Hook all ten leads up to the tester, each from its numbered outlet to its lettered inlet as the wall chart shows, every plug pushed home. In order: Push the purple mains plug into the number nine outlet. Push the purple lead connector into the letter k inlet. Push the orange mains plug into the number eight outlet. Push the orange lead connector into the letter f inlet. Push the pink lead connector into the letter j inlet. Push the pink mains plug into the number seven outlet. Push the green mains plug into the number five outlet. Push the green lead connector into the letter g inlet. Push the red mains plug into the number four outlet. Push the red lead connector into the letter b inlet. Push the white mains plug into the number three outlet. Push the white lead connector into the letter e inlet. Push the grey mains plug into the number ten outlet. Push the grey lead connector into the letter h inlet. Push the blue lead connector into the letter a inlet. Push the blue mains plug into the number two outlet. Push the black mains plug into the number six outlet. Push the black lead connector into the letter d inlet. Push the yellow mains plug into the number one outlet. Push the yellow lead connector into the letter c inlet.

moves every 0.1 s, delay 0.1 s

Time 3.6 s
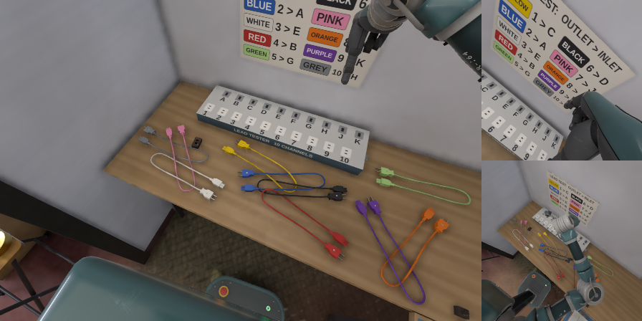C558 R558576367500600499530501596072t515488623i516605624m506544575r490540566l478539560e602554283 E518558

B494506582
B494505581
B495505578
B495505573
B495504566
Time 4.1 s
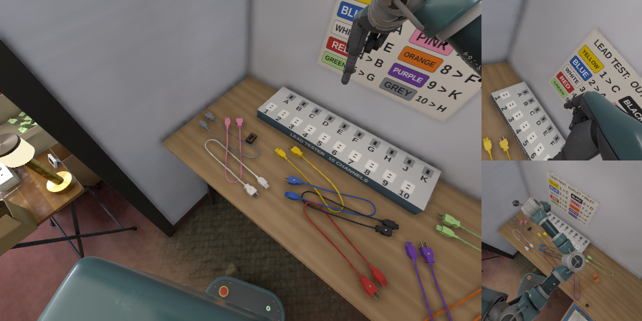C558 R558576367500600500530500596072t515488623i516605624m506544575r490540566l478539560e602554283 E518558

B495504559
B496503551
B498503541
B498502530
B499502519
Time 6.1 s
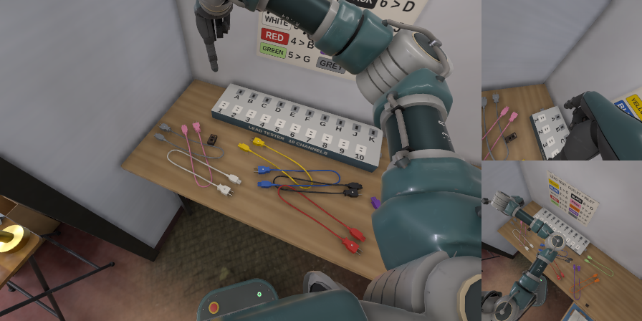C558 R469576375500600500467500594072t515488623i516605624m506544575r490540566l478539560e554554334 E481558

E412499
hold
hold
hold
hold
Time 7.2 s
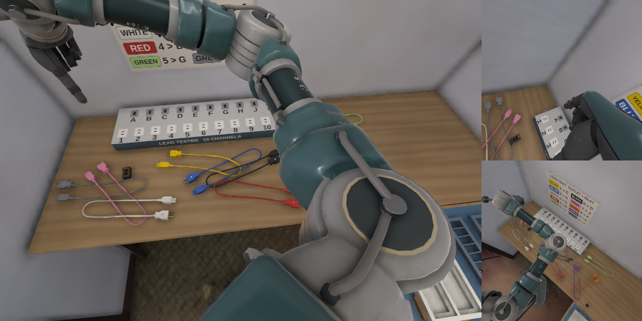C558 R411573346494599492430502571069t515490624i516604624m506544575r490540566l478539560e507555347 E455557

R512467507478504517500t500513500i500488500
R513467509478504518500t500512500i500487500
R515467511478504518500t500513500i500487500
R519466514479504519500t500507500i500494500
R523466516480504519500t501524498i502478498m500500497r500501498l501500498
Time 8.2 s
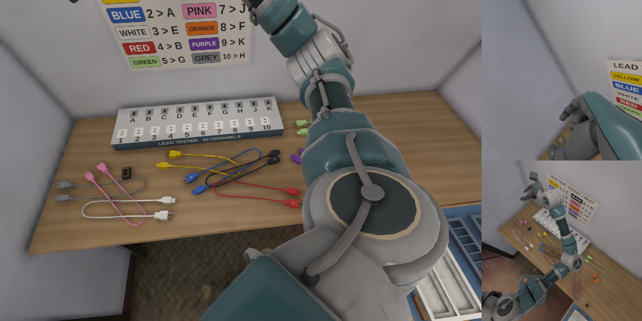C558 R430537361436544437435513575029t515516625i515577625m506544574r490541566l479539560e536564348 E455557

R543471520483503523500i500501500
R546474520484503523500
R548476519485502524500e528522485
R551478517485502524500e523526484
R552480516486502525500e518529483
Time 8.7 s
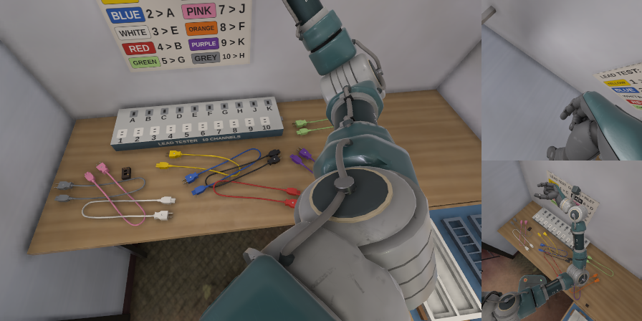C558 R453522373424495435434508575032t515515625i515579625m506544574r490541566l479539560e553573343 E455557

R554482515487502525500e512532482
R555485513487502526500
R556489511488501526500
R556493510488501526500
R557496508489501527500
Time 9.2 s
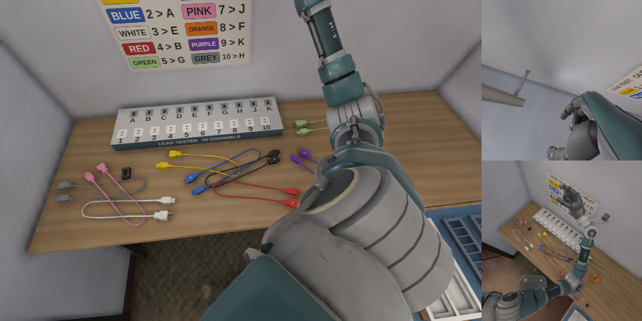C558 R482512382435448445437498577032t515515625i515579625m506544574r490541566l479539560e559589333 E455557

R557499506489501527500
R556502504490500527500
R555505502491499527500
R553509500492499528500
R552513499492499528500
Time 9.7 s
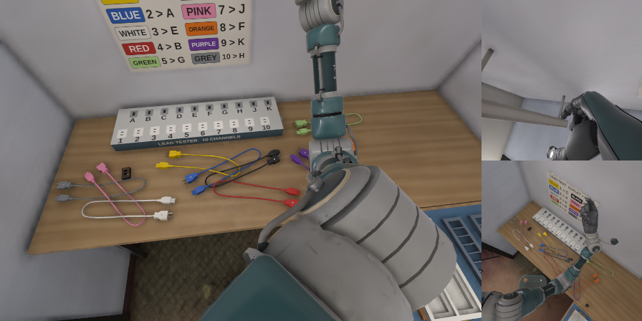C558 R513511387467415460442485580032t515515625i515579625m506544574r490541566l479539560e551608323 E455557

R550516497492499528500
R548518496493498529500
R545520494494498529500
R543523494494498529500
R540526492495497528500
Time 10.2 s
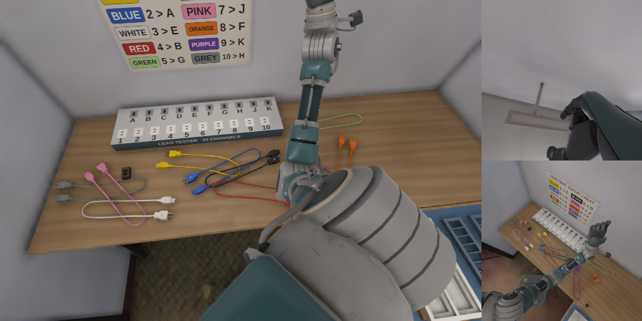C558 R541520387513405473453470583032t515515625i515579625m506544574r490541566l479539560e533620313 E455557

R537527492496497529500
R534528491496497529500e455503489
R531530491496497529500
R528531490497497529500
R525532490498497529500
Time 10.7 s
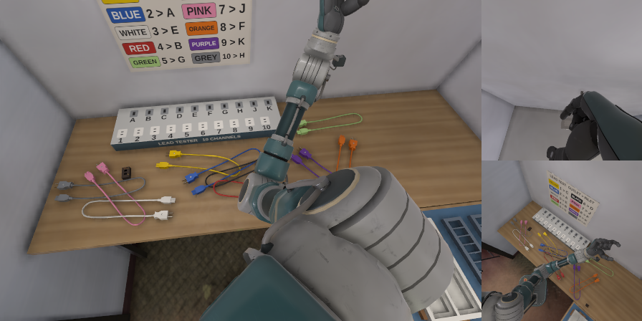C558 R562536385559421484467458585032t515515625i515579625m506544574r490541566l479539560e512623305 E455557

R521533490499496529500
R519533490500497529500e456482497
R516532490500497529500e460479498
R514532490500497529500e461476501
R512531491501497529500e460470504
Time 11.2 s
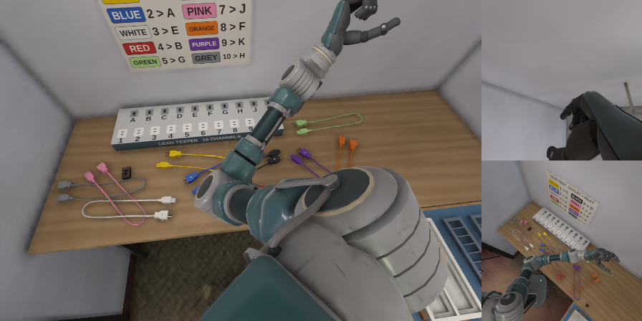C558 R574555381591460490487449585032t515515625i515579625m506544574r490541566l479539560e489616302 E455557

R510531492501498528500e460462508
R507529492501498528500e459452512
R506529492501498529500
R506527493502498529500
R506526494502498529500
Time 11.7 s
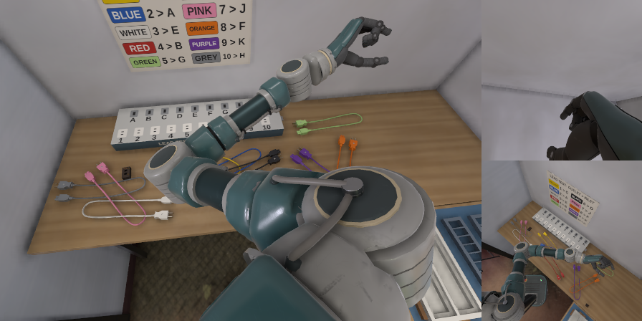C558 R579572378599510494510448585032t515515625i515579625m506544574r490541566l479539560e468595305 E455557

R507526494502499529500
R507525493502500529500
R508525493502500529500
R509525493502500529500
R511526492502500529500
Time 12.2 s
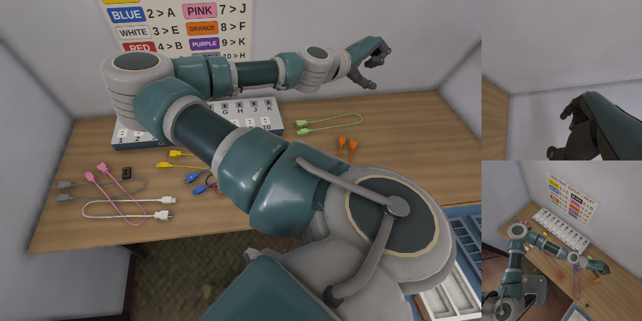C558 R582588375582557496534457584032t515515625i515579625m506544574r490541566l479539560e462556319 E455557

R513528492502500529500
R513531490503500529500
R513533489503500529500
R511535487504500529500
R510538487505500529500e601457511
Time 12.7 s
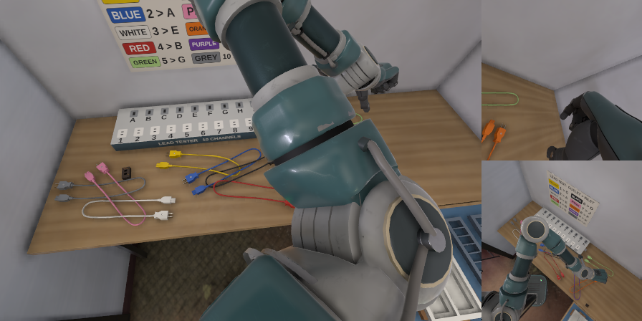C558 R587605371544590498551476583032t515515625i515579625m506544574r490541566l479539560e490517334 E455557

R507541485506500529500
R504540485507500526500
R501526490505500517500
hold
hold
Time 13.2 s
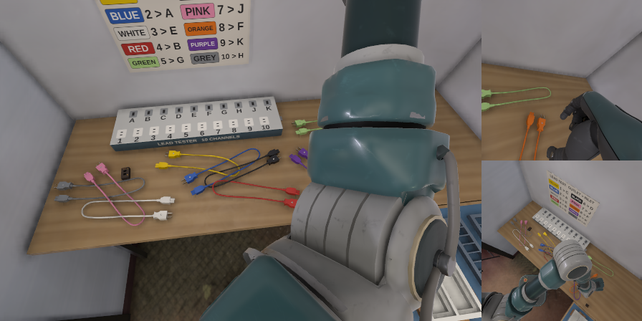C558 R588623366504600506558493581032t515515625i515579625m506544574r490541566l479539560e533506337 E455557

R498499498
hold
R501503498501500502500
R499518493504501510500
R495535488509501519500e566520495
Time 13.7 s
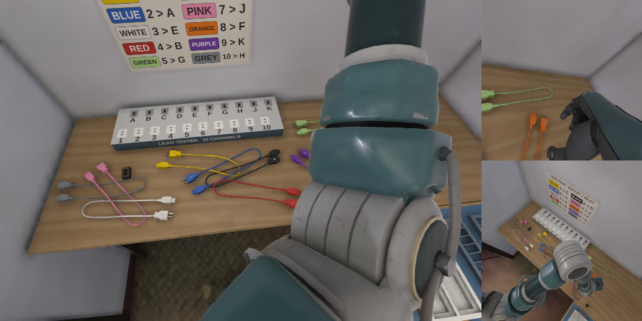C558 R588624366502600507558493581032t515515625i515579625m506544574r490541566l479539560e536506337 E455557

R491545486512502524500e578534492
R486546486515503525500
R479544488516505523500
R474542489517506522500
R470540491518508520500
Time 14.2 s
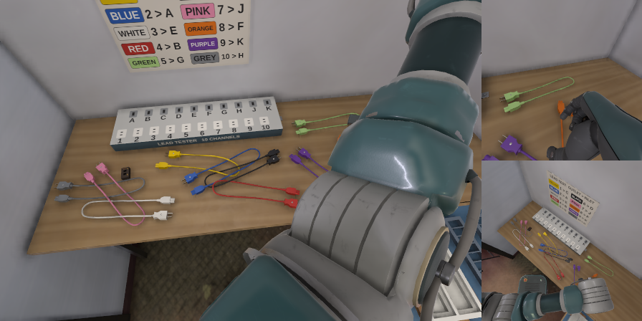C558 R579647361463588530563500577032t515515625i515579625m506544574r490541566l479539560e568524335 E455557

R470536492518509518500
R481522494512507511500
R492508497
hold
hold
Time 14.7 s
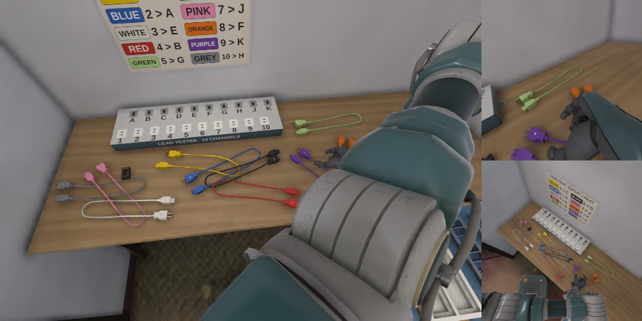C558 R569658359450570551571500571032t515515625i515579625m506544574r490541566l479539560e583548329 E455557

R494507507t500504500i500497500
R488515514499499500500t500506500i500495500
R484518517i500495500
R485516516t500505500i500495500
R487515512t500505500i500495500
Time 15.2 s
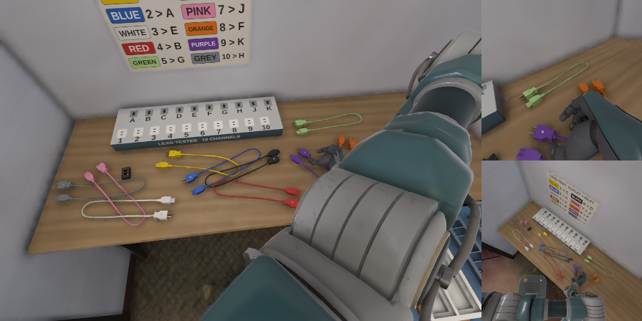C558 R564664364450571549570500571024t515520625i515574625m506544574r490541566l479539560e585552328 E455557

R490513508t500505500i500495500
R495507503t500505500i500495500
R498502501t500506500i500495500
Ri500495500
Rt499506500i500494500
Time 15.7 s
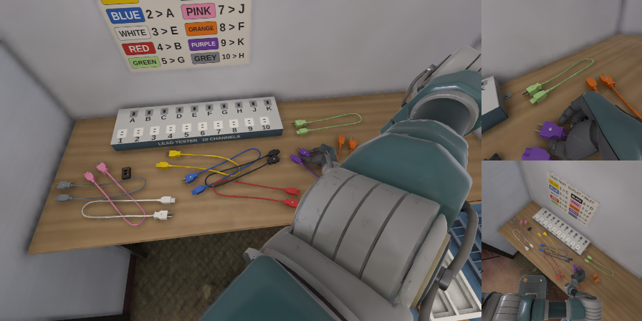C558 R561668368450571550570500571014t516527625i515568626m506544574r490541566l479539560e586558326 E455557

Rt499506500i500494500
Rt499506499i500493499
Rt499507499i500493499
Rt499504499i500493499
Rt500507498i501493498l500500499
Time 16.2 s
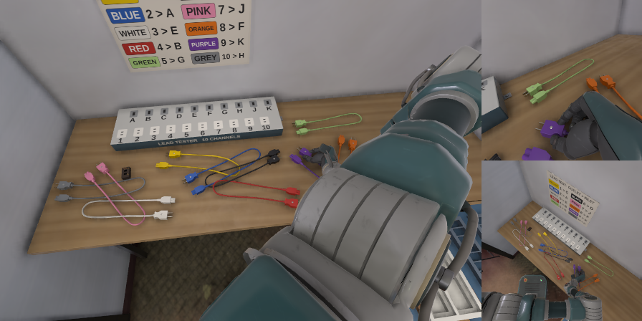C558 R561668368450571550570500571006t516533625i516563626m506544574r490541566l479539560e586558326 E455557

Rt501517494i503483494m500500497r500500497l500500498
Rt502527489i504474489l500500497
Rt502528488i504473488m500500497r500500497
Rt502528488i503472487m500500497r500500497l501500497
Rm500500497r500500497
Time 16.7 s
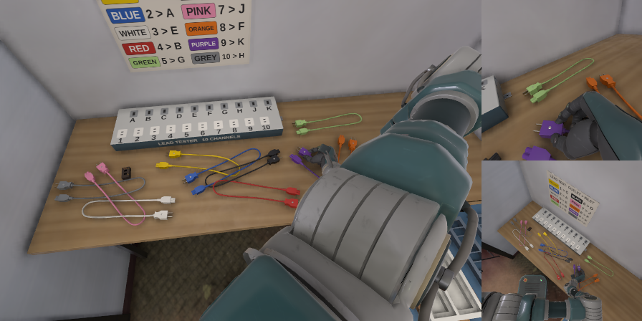C558 R561669368450571549570500571002t517535624i519561626m506544571r490540563l479539557e586558326 E455557

Rm500500497r500500497l501501498
Rm500500497r500500497l500500498
hold
R500497498m500500497r500501497l500500498
R500483498498499499500
R501465498497499497500t502525490i504476490m500500497l500501498
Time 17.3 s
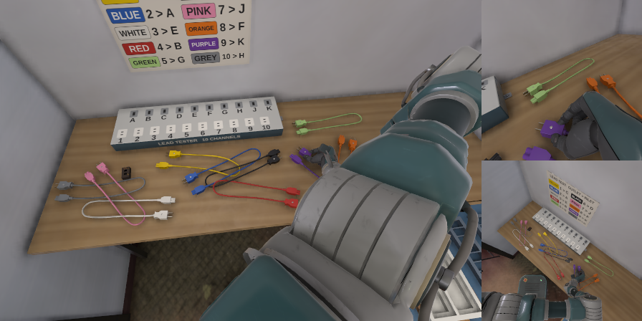C558 R561668368450571549570500571003t516535624i516561625m506544566r490540559l479540553e586558326 E455557

R500449496494500494500t501521492i503479492r499501498
R499441494490500490500t501518493i502481493m500501498e463425519
R499436493487500487500t503521492i502478491r499501499l500501499e448415516
R499434492485499486500t503524491i504476490r500502499e437412506
R500432492485499485500t504526489i505473488e430414492
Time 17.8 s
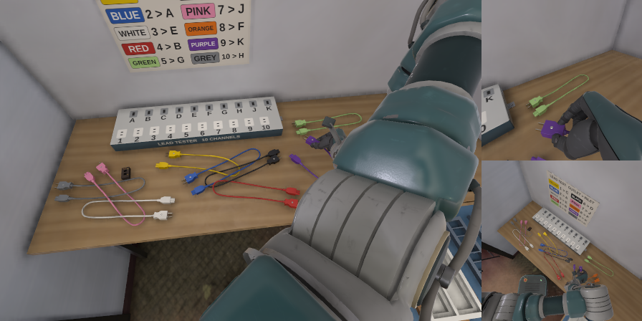C558 R562644365460583539570500571003t515535624i516561626m506545563r490542556l478541551e571526334 E455557

R501432492484500485500t504527488i500472486e425420479
R500432492484500485500t508526489e421429467
R501432492484500484500t510527488i503473487e421440458
R501432492484500484500
R501432493484500485500i505474489
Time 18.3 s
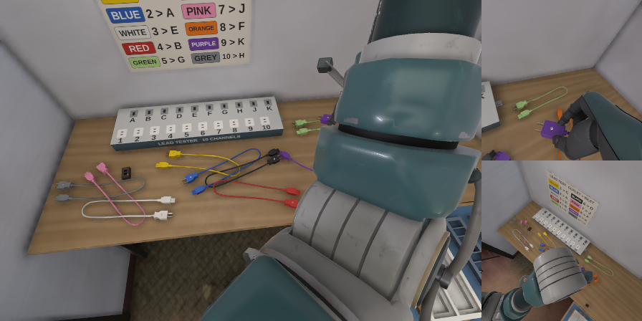C558 R563610361485598514570500571003t514534624i516560625m506545563r490543556l478541551e532486321 E455557

R501432493484500485500
R501433494483499484500
R501433493483499484500
R500433493483499485500t503527488i505472487e476493463
R501434493484500485500e494491466
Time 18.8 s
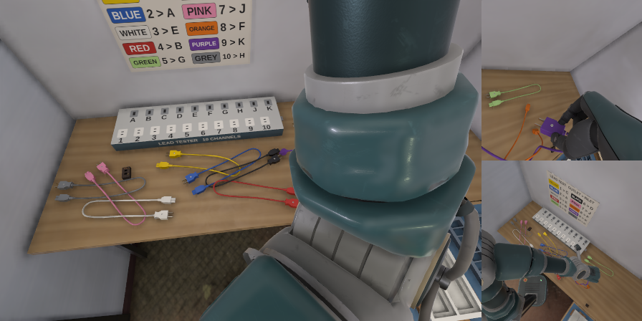C558 R565575357513598487570500572003t517535624i515561626m506545563r490543556l478541551e504474295 E455557

R502434493484500484500e510488470
R502434493484500484500e521487475
R501434493484499484500e528488480
R501435492484499484500e530491486
R501440492485500485500e521495493
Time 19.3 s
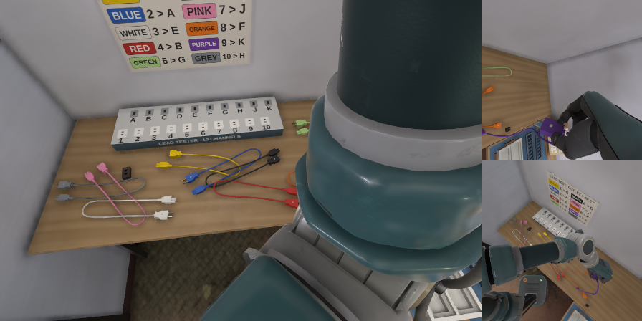C558 R566541353539584462570500572003t517535624i517561626m506545563r490543556l478541551e508468279 E455557

R500461494490500491500e509499500
Re502500503
hold
hold
hold
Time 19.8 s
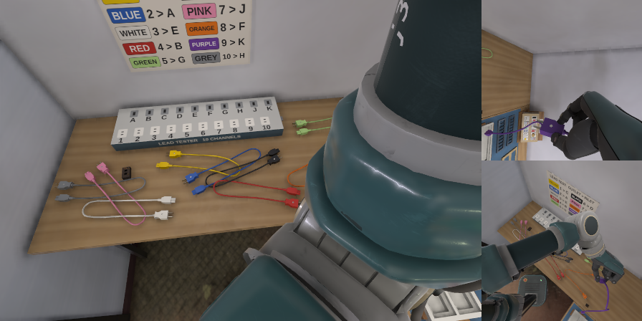C558 R567524351550571451570500572003t517535624i517561626m506545563r490543556l478541551e513467276 E455557

hold
R500499497
R501499496500500499500
hold
hold
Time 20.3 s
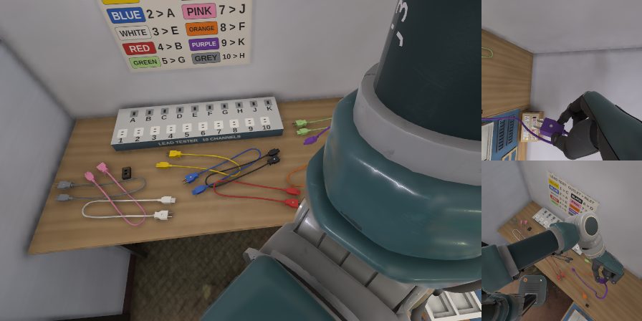C558 R567524350550571451570500572003t517535624i517561626m506545563r490543556l478541551e513467276 E455557

hold
hold
hold
Rt504526489
hold
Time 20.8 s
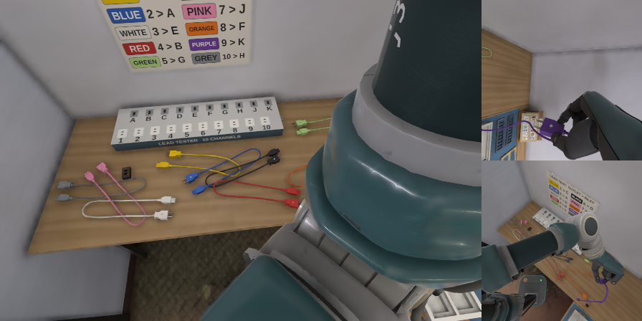C558 R567524350550571451570500572003t517535624i517561626m506545563r490543556l478541551e513467276 E455557

hold
hold
hold
hold
hold
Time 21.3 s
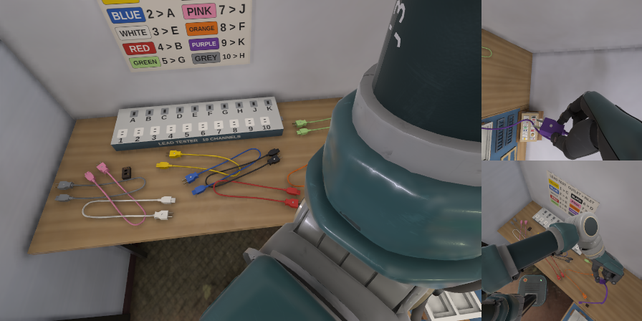C558 R567524350550571451570500572003t518535624i517561626m506545563r490543556l478541551e513467276 E455557

hold
hold
hold
hold
hold
